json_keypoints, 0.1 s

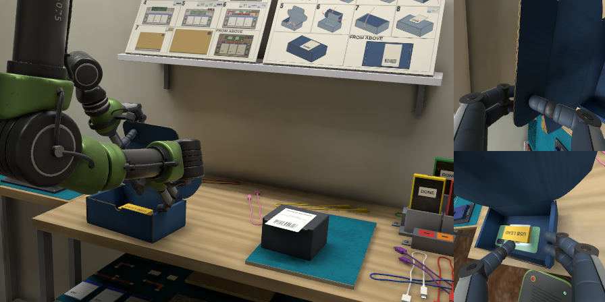R 429 -52 921, 51 46 -73, 31 -89 -35, 44, tips 0 -31 146, 12 31 147, -12 30 146. L 516 75 1044, 90 -1 -44, -44 -3 -90, 3, tips 0 8 125, 12 -13 131, -12 -12 130. Base. Camera -382 -788 1308, 81 53 -24, 56 -83 5
{"right": {"points": [367.9, -107.5, 1008.3, 419.1, -23.6, 932.3, 439.0, -80.6, 910.1], "thumb": [0.0, -31.3, 145.9], "index": [11.5, 30.7, 147.1], "middle": [-11.5, 29.5, 146.3]}, "left": {"points": [408.5, 75.7, 1096.7, 511.4, 74.2, 1034.0, 521.5, 74.9, 1054.9], "thumb": [0.0, 8.1, 124.6], "index": [11.5, -12.7, 130.6], "middle": [-11.5, -11.6, 130.2]}, "base": [0.0, 0.0, 0.000]}

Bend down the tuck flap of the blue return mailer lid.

{"right": {"points": [367.9, -107.6, 1006.2, 418.0, -21.6, 930.9, 439.2, -82.4, 906.9], "thumb": [0.0, -31.6, 145.9], "index": [11.5, 30.6, 147.2], "middle": [-11.5, 38.0, 148.3]}, "left": {"points": [386.3, 75.6, 1052.9, 503.8, 74.8, 1026.8, 506.5, 74.9, 1046.6], "thumb": [0.0, 0.0, 121.2], "index": [11.5, 0.4, 123.4], "middle": [-11.5, 0.1, 123.5]}}
